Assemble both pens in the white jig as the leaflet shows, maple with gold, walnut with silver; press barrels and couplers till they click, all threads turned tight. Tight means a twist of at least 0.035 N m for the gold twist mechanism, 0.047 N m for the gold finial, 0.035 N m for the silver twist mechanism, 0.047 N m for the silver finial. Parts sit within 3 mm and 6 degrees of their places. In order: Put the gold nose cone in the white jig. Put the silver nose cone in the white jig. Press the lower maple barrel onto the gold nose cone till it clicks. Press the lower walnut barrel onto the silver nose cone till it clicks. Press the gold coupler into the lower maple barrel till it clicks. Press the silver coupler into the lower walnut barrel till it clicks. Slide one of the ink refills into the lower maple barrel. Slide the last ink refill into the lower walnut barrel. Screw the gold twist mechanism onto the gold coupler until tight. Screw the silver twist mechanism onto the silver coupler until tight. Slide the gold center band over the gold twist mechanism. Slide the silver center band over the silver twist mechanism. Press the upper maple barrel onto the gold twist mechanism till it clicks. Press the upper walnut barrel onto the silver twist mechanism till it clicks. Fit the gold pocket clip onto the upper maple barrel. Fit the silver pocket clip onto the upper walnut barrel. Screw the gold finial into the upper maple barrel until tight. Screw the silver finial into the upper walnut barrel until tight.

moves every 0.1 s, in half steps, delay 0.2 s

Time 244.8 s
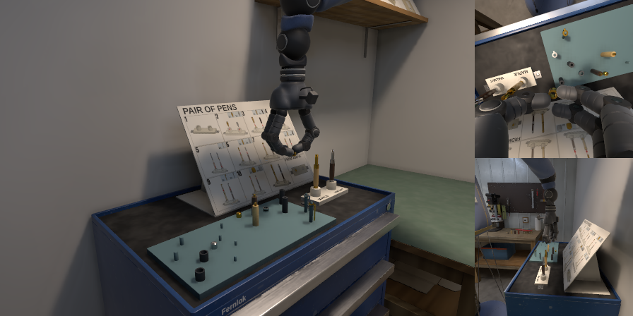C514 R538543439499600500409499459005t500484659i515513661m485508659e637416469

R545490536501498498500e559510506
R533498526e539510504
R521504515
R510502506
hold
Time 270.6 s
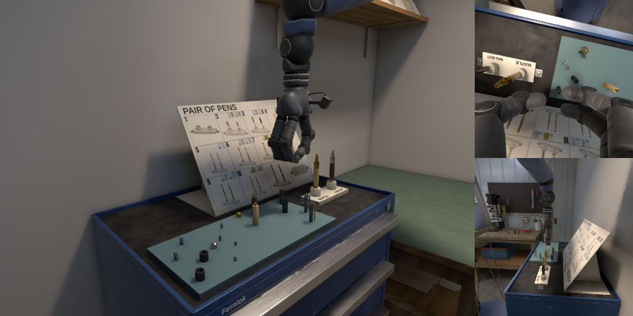C514 R532548428501600500433501426023t500477659i515522660m485522660e623423470

R434522433500512503500e414518481
R439522436500510503500e418520479
R445522442499506502500e428520480
R455518451499504502500
R467518461
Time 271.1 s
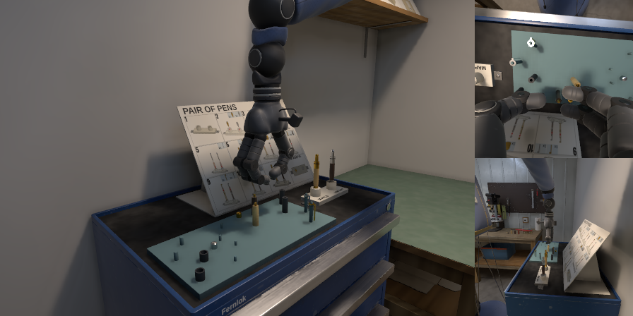C514 R514555411501600500426501433023t500477659i515522660m485522660e598427463

R477516475
R487514484
R495506490
hold
hold
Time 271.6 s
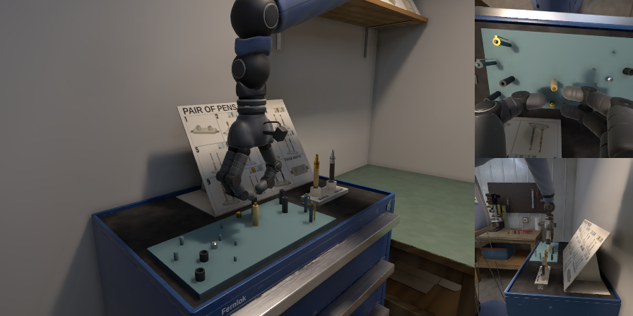C514 R508560405500600500425500434023t500477659i515522660m485522660e590430461

hold
R500508497
R500520497
R503528497
R503528497
R503524497
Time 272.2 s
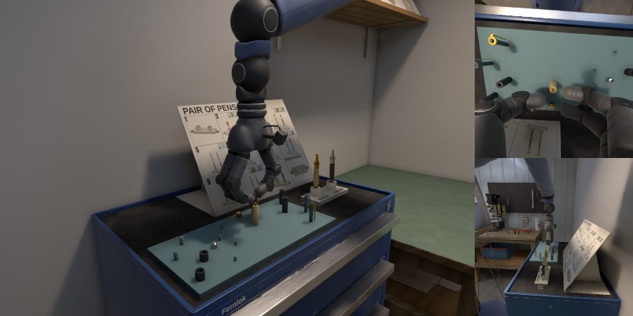C514 R508563405500600500425500434023t500477659i515522660m485522660e589433461

R500516497e493512499
R500508497e494506498
hold
hold
Rt500506500i500496500m500496500
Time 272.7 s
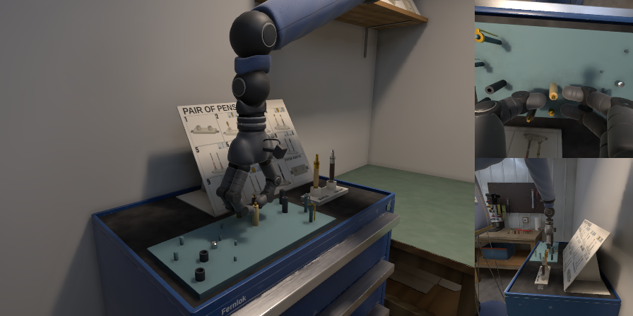C514 R508568405500600500425500434023t500477659i515522660m485522660e588435461

Rt500507500i500495500m500495500
Rm500495500
Rt500504500i500495500m500495500
Rt500503500i500495500m500495500
Ri500495500m500495500
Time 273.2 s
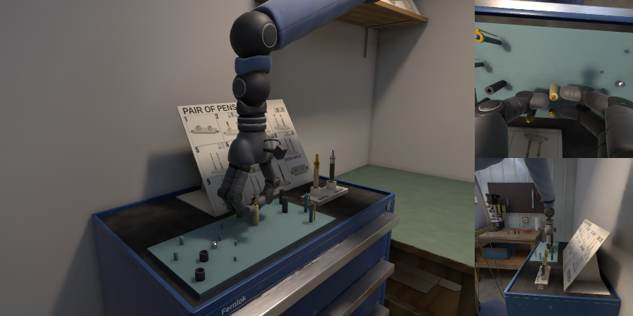C514 R508568405500600500425500434012t500483659i515517660m485517660e588435461

Rt500503500i500495500m500495500
Rt500498499i500501500m500495500
Rm500495500
Rt500502498i500498499m500500499
Rt500505498i500496498m500500498
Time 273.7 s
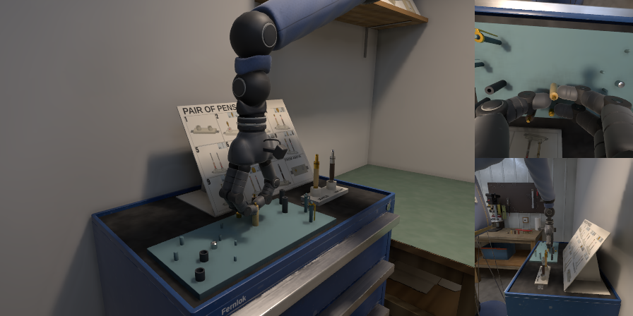C514 R508568405500600500425500434006t500484659i515514661m485510660e588435461

Rt500506498i500494498m500499498
hold
hold
R501482496t500505498
R501466498m500499500
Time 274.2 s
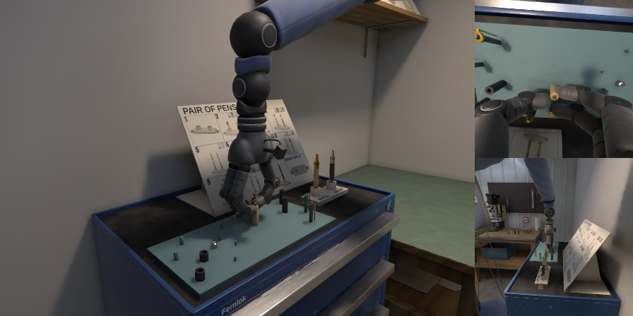C514 R508568405500600500425500434004t500485659i515514661m485508658e588435461

R509454508
R523450520
R540450537e558472516
R551452552t500505497i500493497e575470520
R558452561e587478522
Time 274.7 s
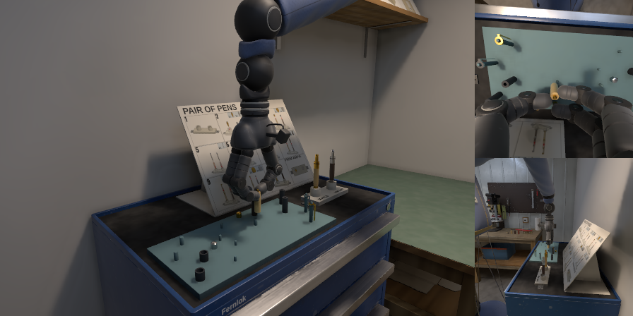C514 R512558408500600500425500434003t500486659i515515661m485507658e598428464

R563454562e592482522
R561454564e592486519
R561454564e592488516
R563454565e593490512
R563456565e593490509
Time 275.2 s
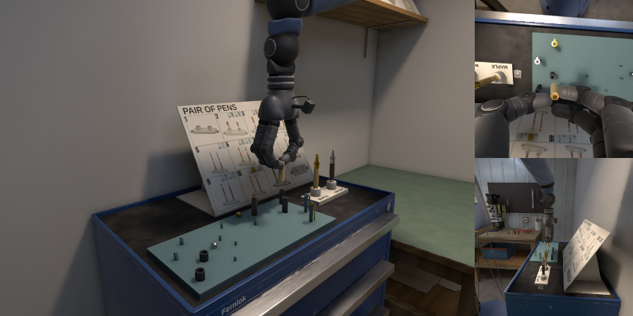C514 R528546426499600500425499434003t500486659i515515661m485507658e624422470

R561458561
R555462556
R546470548
R537478540
R528488529e531500498
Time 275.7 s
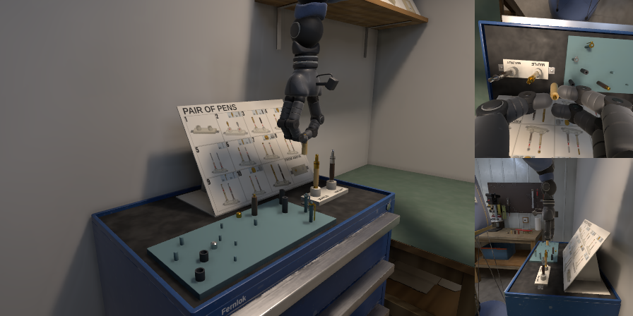C514 R545535444499600499425499434003t500486659i515515661m485507658e648421471

R518498516
R510500506
R503498500501500498500
hold
hold
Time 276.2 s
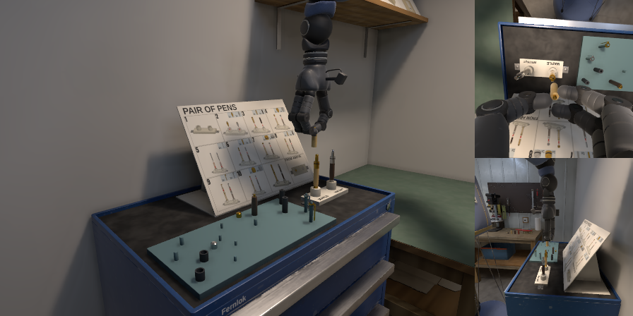C514 R550534450500600500425499434003t500486659i515515661m485507658e654421471

hold
R503500497
R504506495
R504508495
R505506494
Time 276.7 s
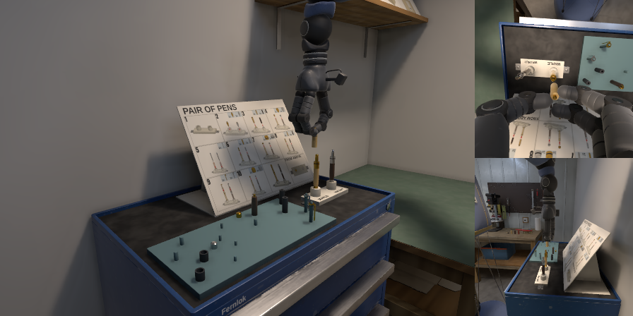C514 R551535450500600500425500434003t500486659i515515661m485507658e653422471

R505506494
R505506494
R504508495
R501508496
R501506496
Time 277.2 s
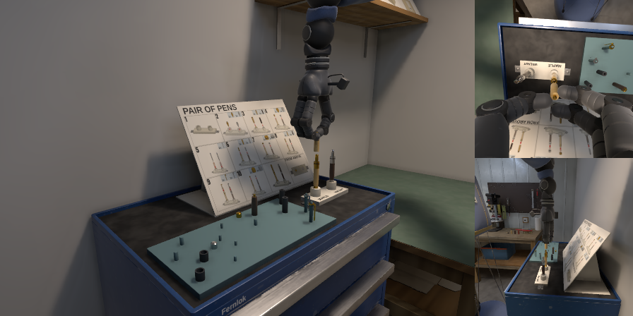C514 R552537450500600500425500434003t500486659i515515661m485507658e654423472

R501502496
hold
R500498497
R500498497
R500500497
hold
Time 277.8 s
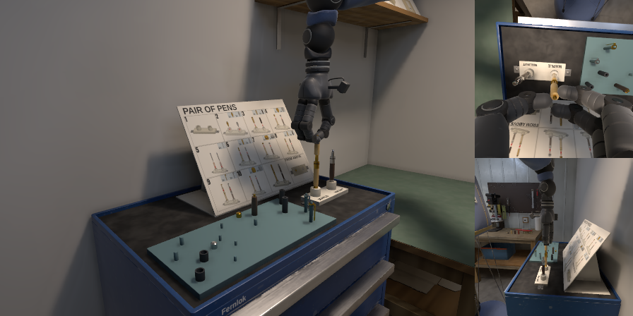C514 R552539450500600500425500434003t500486659i515515661m485507658e654424472

R501498496
R501498496
hold
R500502497
R500506497
R500506497
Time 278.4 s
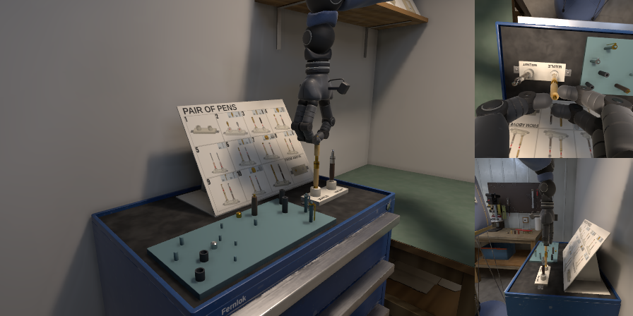C514 R552539450500600500425500434003t500486659i515515661m485507658e654425472

R500496497
R501496496
hold
hold
R500496497
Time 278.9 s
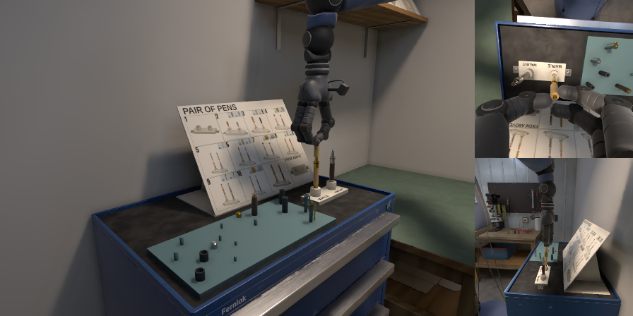C514 R552540450500600500425500434003t500486659i515515661m485507658e653425472

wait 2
R503496497t500508495i500489495m500497498
R504498498t500513492i500486492m500493496
R504500498t500514491i500485492m500493496
R501504498t500514491i500484491m500494497
R501508498i500483491
R500510497
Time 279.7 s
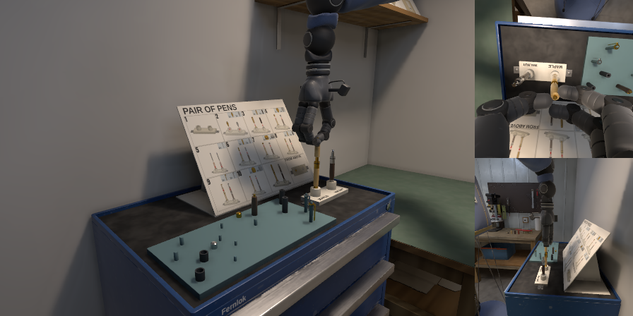C514 R553540450500600500425500434000t500487659i515515661m485501655e654425472

R501510496
R503510497
R501510498
R500512497
R500514497
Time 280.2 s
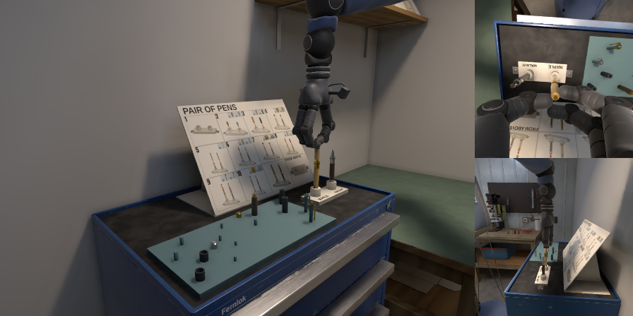C514 R553542450500600500425500434000t500487659i515515661m485501655e654427473

R501516498
R503516497
hold
R503508497
hold
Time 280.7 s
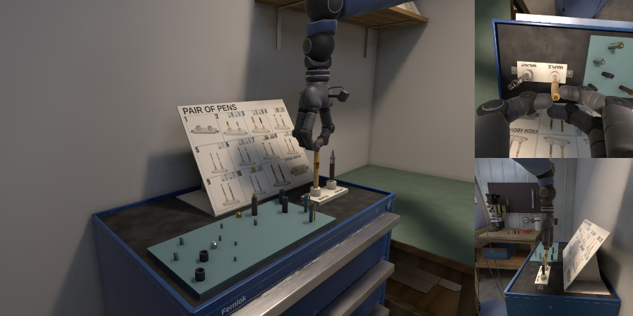C514 R552544450500600500425500434000t500487658i515516661m485501655e653427473

Rt500512493i500484492
R501504496t500506497i500491497m500499500
R498498496t500499500i500499500m500501500
R498498496t500498500i500501500m500502500
R500498494t500500499i500499500m500500499
R500488494t500499500i500502500m500501500
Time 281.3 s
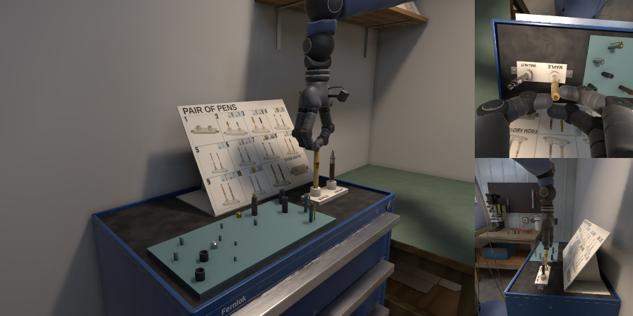C514 R552544450500600500425500434000t500486658i515516661m485501655e653427473

R501472496t500497500i500504500m500503500
R498458493t500489501i500511500m500516503e510480495
R492448491t500491500i500507499m500517504
R473460479t500494500i500502499m500515504
R449488461t500499500m500508503
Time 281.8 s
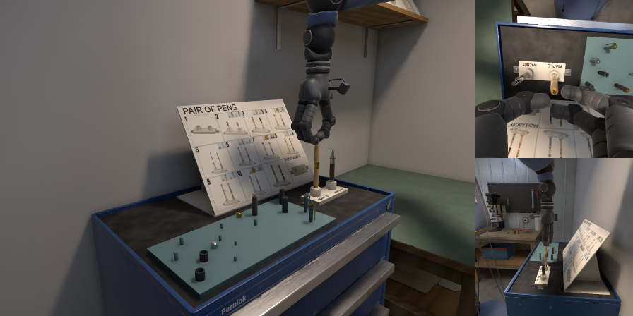C514 R551536449500600500425500434018t500478659i515524661m485513657e654423472

R433512450m500504502e418494498
R424524445e410500497
R425532443i500499500e413508496
R429536444m500501500e413514494
R431536446e414518492
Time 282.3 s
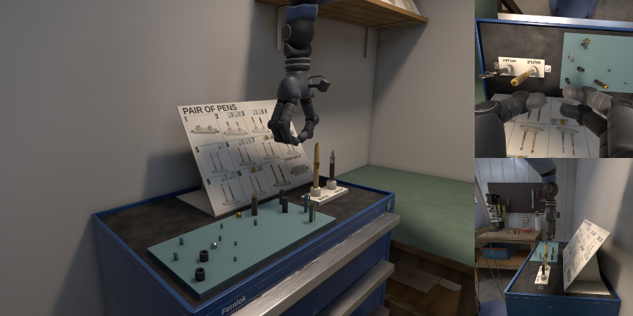C514 R535539438501600500425501434022t500477659i515522660m485521660e636421470

R431536446e414522489
R434536448e421522487
R440538453
R450536463
R464536469
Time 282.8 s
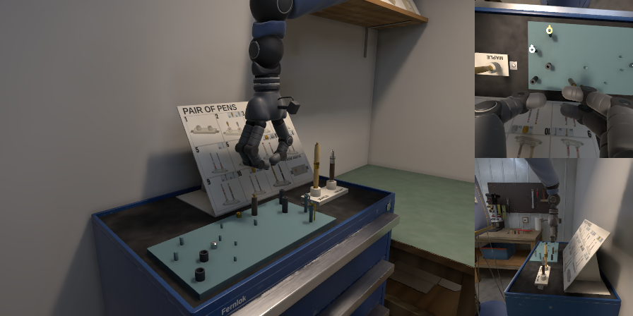C514 R515551423501600500425501434022t500477659i515522660m485521660e605425466

R477532478
R488526487
R495516493
hold
hold
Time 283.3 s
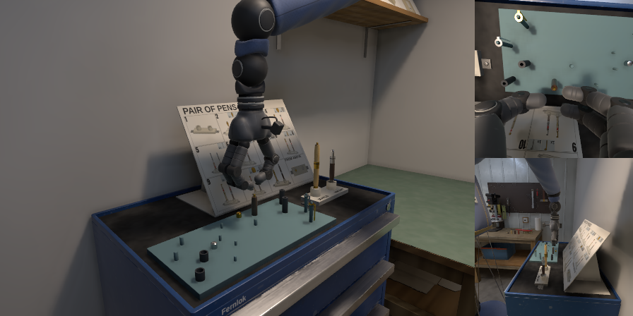C514 R508560418501600500425500434022t500477659i515522660m485521660e597431464

R498498496
R498508496
R501520496e496510502
R501526496
R500526497
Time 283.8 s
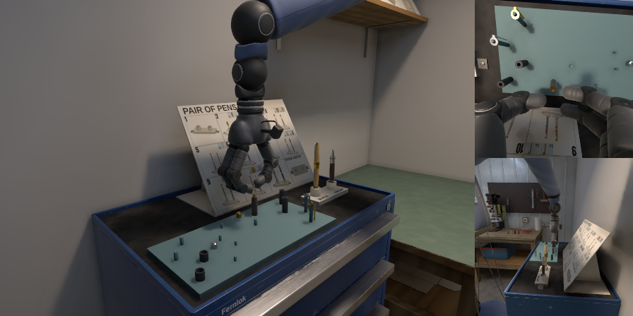C514 R508562418500600500425500434022t500477659i515522660m485521660e596432464

R500524497
R501516498
R501506496
R501500496
hold
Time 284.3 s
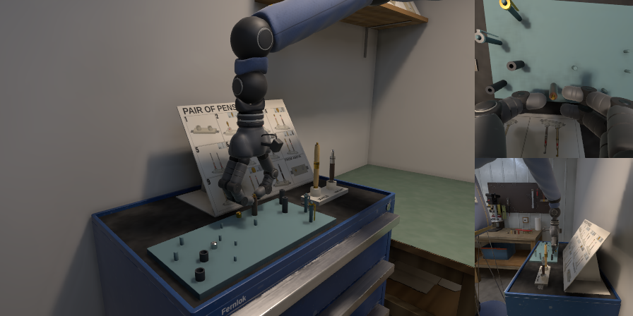C514 R508568418500600500425500434022t500477659i515522660m485521660e595436465

Rt500504500i500496500m500496500
Rt500505500i500495500m500495500
Rt500505500i500495500m500495500
Rt500504500i500495500m500495500
Rt500503500i500495500m500495500
Rt500503500i500495500m500495500
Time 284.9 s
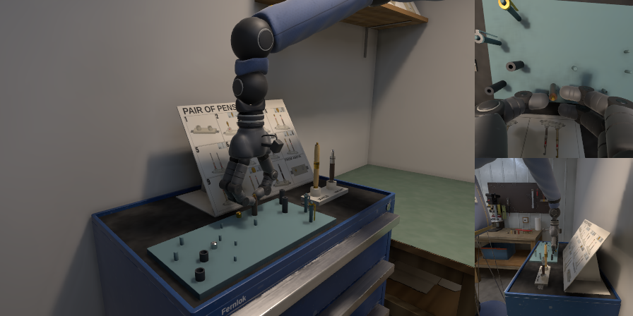C514 R508568418500600500425500434013t500482659i515517660m485517660e595436465

Rt500503500i500495500m500495500
Rt500499500i500500499m500495500
Ri500501500m500495500
Rt500501499i500498499m500500499
Rt500504498i500496499m500500499
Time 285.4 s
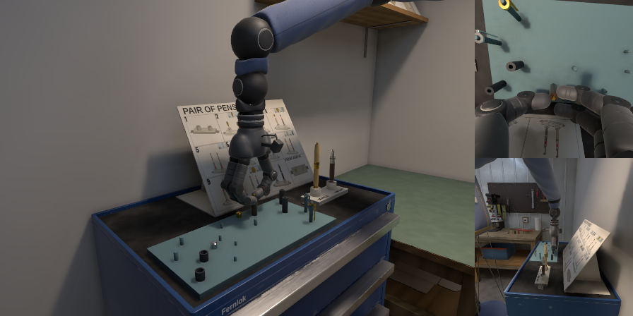C514 R508568418500600500425500434006t500484659i515513660m485510660e595436465

Rt500506497i500495498m500499498
Ri500495498
hold
Rt500504498
Rt500503499i500496498m500501501
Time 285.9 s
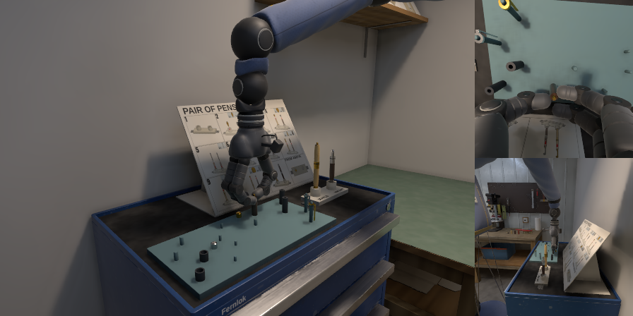C514 R508568418500600500425500434004t500484659i515513661m485508658e595436465

Rt500502499
R500494497
R500482497
R501464498
R506446500
R513436506e528462501
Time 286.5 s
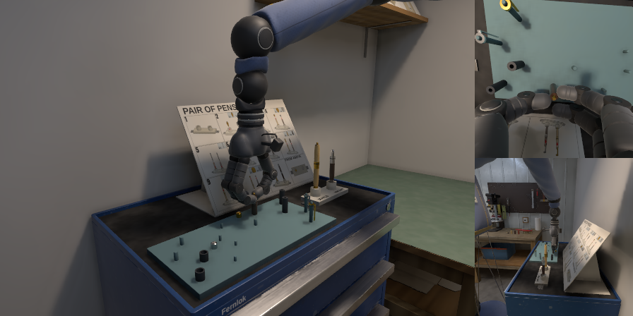C514 R508567418500600500425500434004t500484659i515513661m485508659e595435465

R530432520
R548428533t500503499i500495498
R561432545
R571442553t500504498m500499499e593474517
R572448554i500494497e593478514
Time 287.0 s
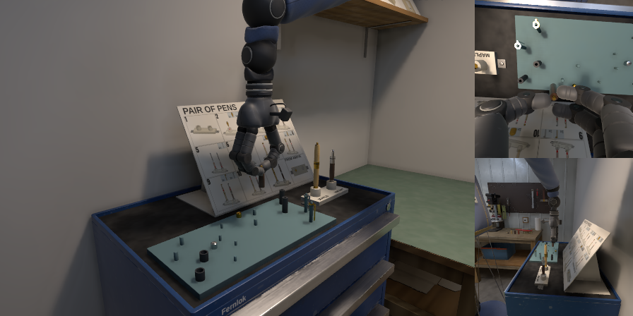C514 R516548424500600500425500434004t500484659i515513661m485508659e613424467

R572450554t500505497e595486513
R572450554e597490510
R574450556i500493497m500499500e600492507
R574450556e595496503
R575450557e592498500
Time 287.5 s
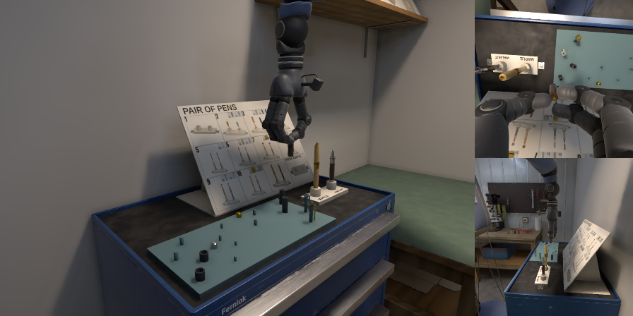C514 R537534441499600500425499433004t500485659i515513661m485508658e641419470

R575452557e594502499
R575458557e589502495
R572478554e579492489
R564502548e566500491
R540528530t500504498e537518500
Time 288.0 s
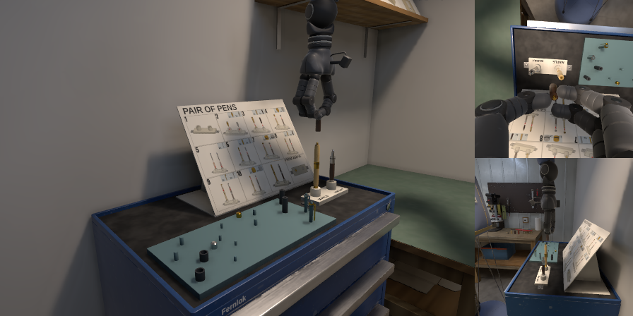C514 R558522457499600499425499434003t500485659i515513661m485507658e666418469

R516546512t500505498e509526508
R503546503t500504498e498522509
R500532497i500494497e498516506
R501514496t500503498m500501500
R501500496t500502499i500495497m500502501
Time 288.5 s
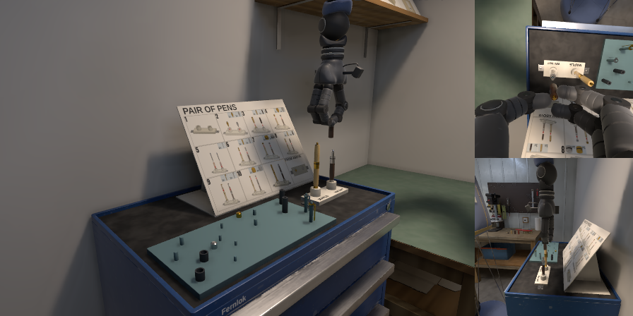C514 R565531464500600500425500434003t500485659i515513661m485507658e671421469

hold
hold
R500498497
R501502496
R502506494
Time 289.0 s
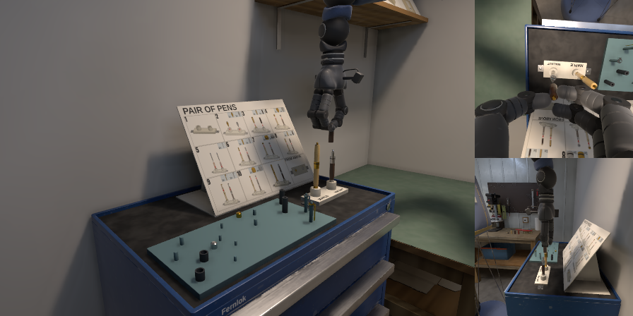C514 R565533464500600500425500434004t500485659i515513661m485509659e670422469

R504506495
R505506494
R507508492
R505508494
R502508494
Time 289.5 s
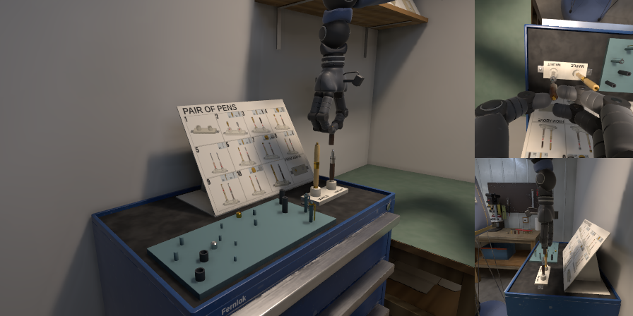C514 R566535463500600500425500434004t500485659i515513661m485509659e671424470

R502506494
R501506496
hold
hold
R501498496
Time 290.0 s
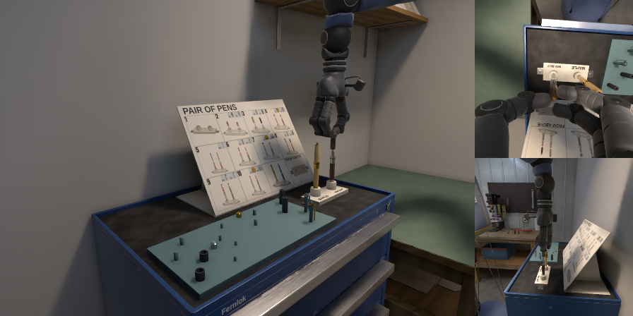C514 R567538463500600500425500434004t500485659i515513661m485509659e671425470

hold
R500500497
hold
hold
R501498496
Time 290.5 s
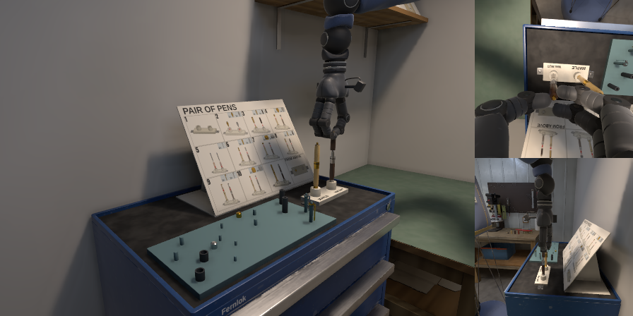C514 R567539463500600500425500434004t500485659i515513661m485509659e671425470

R501500496
R501502496
R500504497
R500506497
R501504496
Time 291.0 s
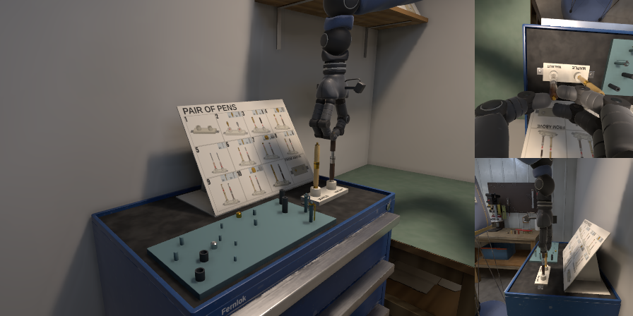C514 R567540463500600500425500434004t500485659i515513661m485509659e671426471

R501496496m500499500
R500494497
hold
hold
hold
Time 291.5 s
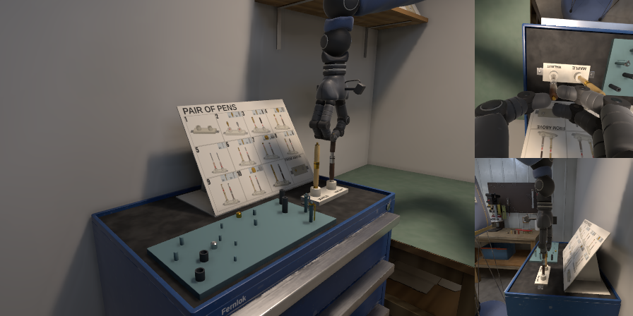C514 R567540463500600500425500434004t500484659i515513661m485508659e671426471

hold
R503496497t500504498i500494497m500499499
R504496498t500507496i500492495m500497498
R507498498t500509495i500490495m500496498
R504502498m500496498
R501506498t500509495
R500508497t500510495i500488494m500497499
